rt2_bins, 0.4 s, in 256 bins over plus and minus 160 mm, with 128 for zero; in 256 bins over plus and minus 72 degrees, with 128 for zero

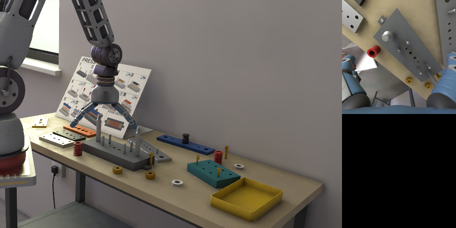R 625 174 899, 0 0 -100, 98 -20 0, 126, tips 18 -96 132, 18 101 129, -18 101 129, -18 -101 129. Camera 324 -1136 1308, 37 89 -25, 93 -36 8

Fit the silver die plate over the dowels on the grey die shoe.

0 126 128 132 128 128 127 0 128 134 133 128 125 130 128 125 129 128 131 129
